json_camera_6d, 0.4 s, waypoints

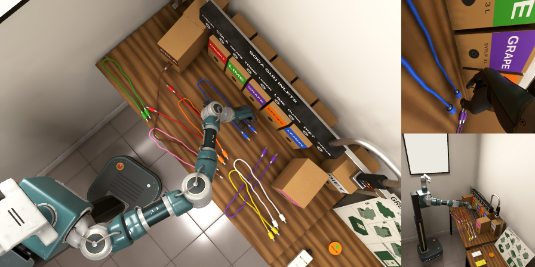R 209 -42 1302, 48 59 65, 74 -67 6, 16, tips 15 25 124, 15 69 125, 7 43 74, -10 41 66, -21 40 59. Base. Camera 1338, 1 -9 -100
{"arm": {"position": [0.209, -0.042, 1.302], "rotation": [-0.475, -0.451, 0.756, 0.738, -0.672, 0.063], "gripper": 0.016, "thumb": [0.015, 0.025, 0.124], "index": [0.015, 0.069, 0.125], "middle": [0.007, 0.043, 0.074], "ring": [-0.010, 0.041, 0.066], "little": [-0.021, 0.040, 0.059]}, "base": [0.000, 0.000, 0.000]}

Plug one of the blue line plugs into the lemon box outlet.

{"arm": {"position": [0.231, -0.024, 1.336], "rotation": [-0.484, -0.435, 0.760, 0.717, -0.694, 0.060], "gripper": 0.016, "thumb": [0.015, 0.025, 0.124], "index": [0.015, 0.068, 0.125], "middle": [0.007, 0.043, 0.074], "ring": [-0.010, 0.040, 0.065], "little": [-0.021, 0.040, 0.059]}, "base": [0.000, 0.000, 0.000]}
